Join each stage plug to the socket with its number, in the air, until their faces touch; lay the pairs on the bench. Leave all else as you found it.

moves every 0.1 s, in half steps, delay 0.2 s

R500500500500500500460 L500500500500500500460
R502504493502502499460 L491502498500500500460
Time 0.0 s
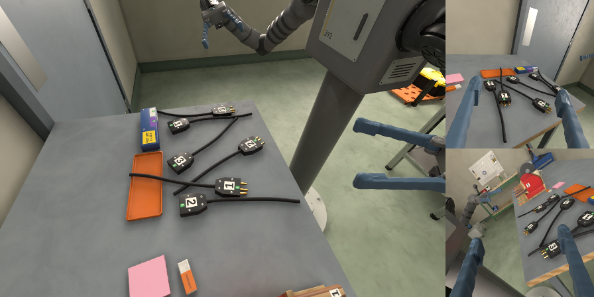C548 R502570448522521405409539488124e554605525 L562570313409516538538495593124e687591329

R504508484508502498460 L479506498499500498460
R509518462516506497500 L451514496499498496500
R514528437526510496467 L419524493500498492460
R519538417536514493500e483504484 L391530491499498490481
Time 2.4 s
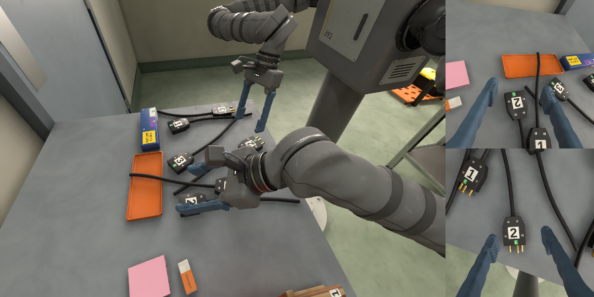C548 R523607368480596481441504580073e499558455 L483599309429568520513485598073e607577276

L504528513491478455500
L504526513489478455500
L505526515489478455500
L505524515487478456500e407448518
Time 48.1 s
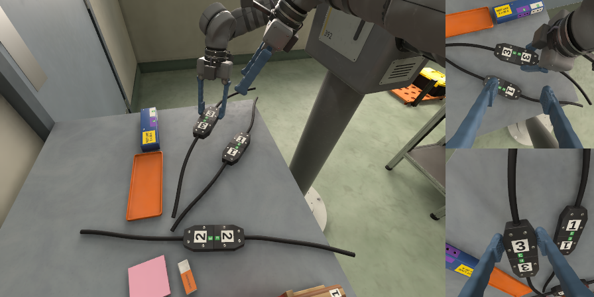C548 R493615387491597477593500464053e505577482 L515573376457590511524500597073e564513288

R500546500
R500526500
hold
hold
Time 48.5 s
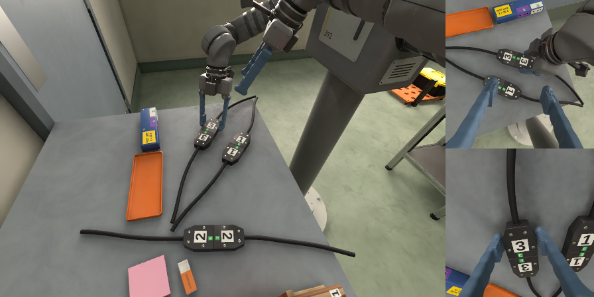C548 R493624387491597477593500464053e508582483 L515573376457590511524500597073e564513288

hold
hold
R500502500502502499519
hold
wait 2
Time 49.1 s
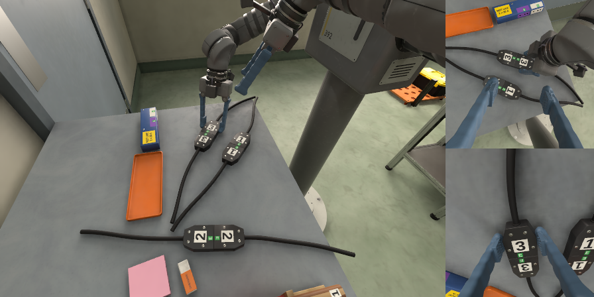C548 R493625387490597476593501463053e508583483 L515573376457590511524500597073e564513288

hold
R500498500500500500500
R500494500
R500486500
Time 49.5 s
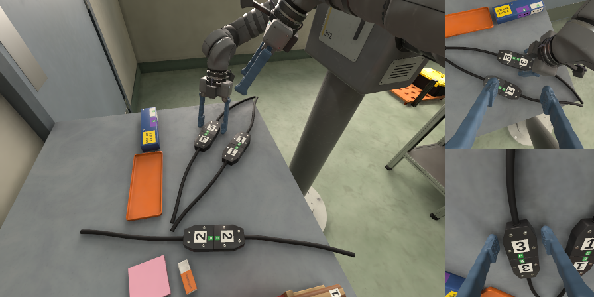C548 R493625387490597477593500463073e508583483 L515573376457590511524500597073e564513288

R501466504
R504438507
R508410519
R514388531
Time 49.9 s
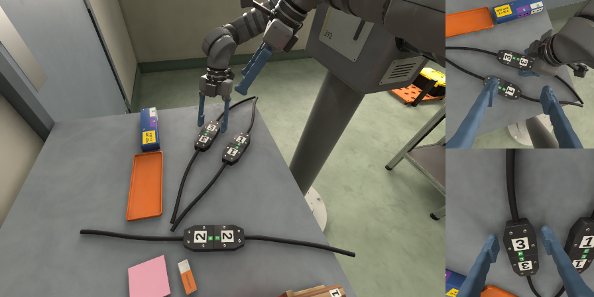C548 R493622388490597477593501463073e507580483 L515573376457590511524500597073e564513288

R521382548
R527384561
R529402562
R524424553
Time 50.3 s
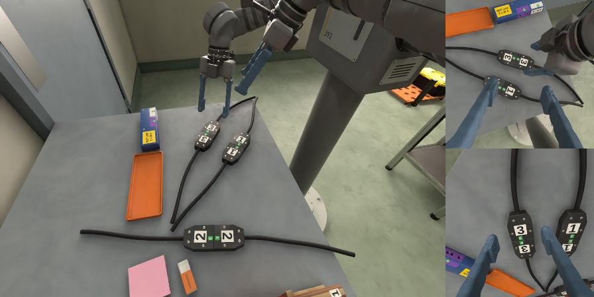C548 R495605393490597476593501463073e503570487 L515573376457590511524500597073e564513288

R517452537
hold
hold
hold
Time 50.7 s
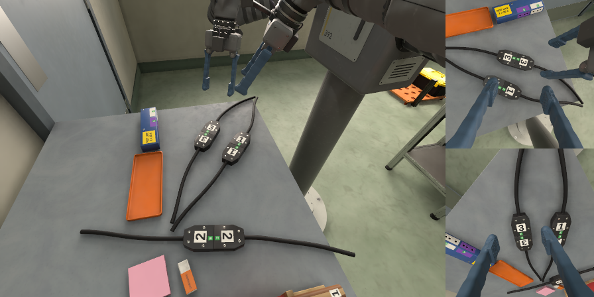C548 R498593401490597476593501463073e501565492 L515573376457590511524500597073e564513287

hold
hold
R500500500
hold
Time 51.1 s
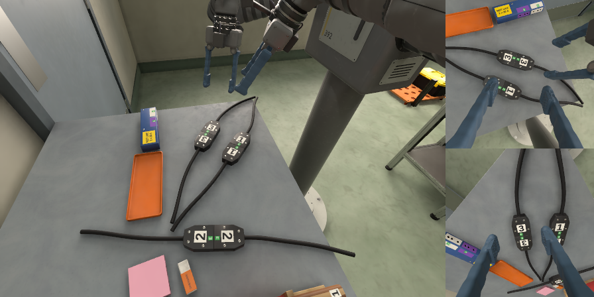C548 R498593401490597477593501463073e501564492 L515573376457590511524500597073e564513288

hold
hold
hold
hold
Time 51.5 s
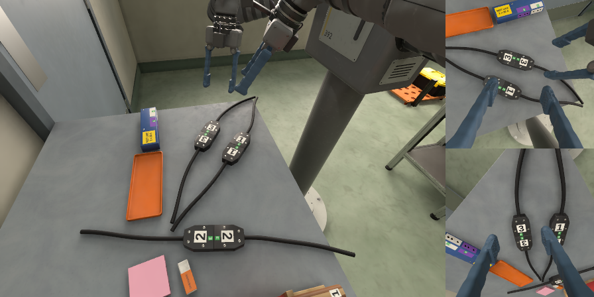C548 R498593401490597477593500463073e501564492 L515573376457590511524500597073e564513288

hold
hold
hold
hold
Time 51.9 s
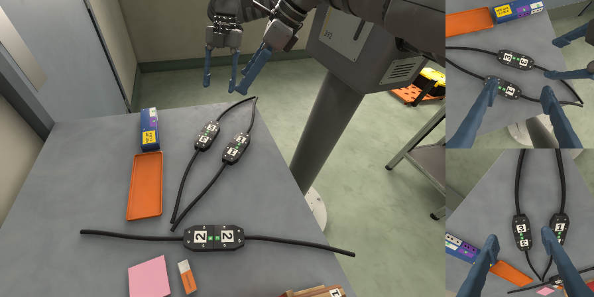C548 R498593401490597477593500463073e501564492 L515573376457590511524500597073e564513288

done
